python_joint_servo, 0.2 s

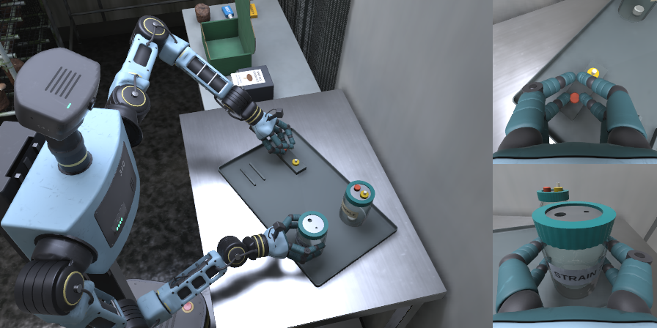R joints 10 -2 -42 92 -36 -27 131, 562 94 64, 89 42 -18, 43 -90 0, 71, tips 19 -44 131, 19 43 131, -19 44 131, -19 -43 131. L joints 58 100 -88 119 -130 16 -53, 474 414 52, 73 -14 -67, -18 -98 0, 0, tips 19 10 129, 19 -7 128, -19 -14 130, -19 14 130. Torso joints 750. Base. Camera 482 -522 1118, -9 62 -78, 99 13 -1
right.servo_j([0.180, -0.043, -0.737, 1.599, -0.626, -0.477, 2.282])
right.gripper.move(0.071)
right.move_thumb(0.019, -0.044, 0.131)
right.move_index(0.019, 0.043, 0.131)
right.move_middle(-0.019, 0.044, 0.131)
right.move_ring(-0.019, -0.043, 0.131)
left.servo_j([1.008, 1.747, -1.532, 2.069, -2.274, 0.279, -0.933])
left.gripper.move(0.000)
left.move_thumb(0.019, 0.010, 0.129)
left.move_index(0.019, -0.007, 0.128)
left.move_middle(-0.019, -0.014, 0.130)
left.move_ring(-0.019, 0.014, 0.130)
torso.move(0.750)
base.move(0.000, 0.000, 0.000)

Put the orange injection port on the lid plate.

right.servo_j([0.178, -0.042, -0.737, 1.600, -0.629, -0.477, 2.282])
right.gripper.move(0.056)
right.move_thumb(0.019, -0.021, 0.129)
right.move_index(0.018, 0.009, 0.124)
right.move_middle(-0.020, 0.008, 0.124)
right.move_ring(-0.020, -0.008, 0.124)
left.servo_j([1.002, 1.760, -1.439, 2.131, -2.138, 0.350, -1.048])
left.move_index(0.019, -0.006, 0.128)
left.move_middle(-0.019, -0.006, 0.128)
left.move_ring(-0.019, 0.006, 0.128)
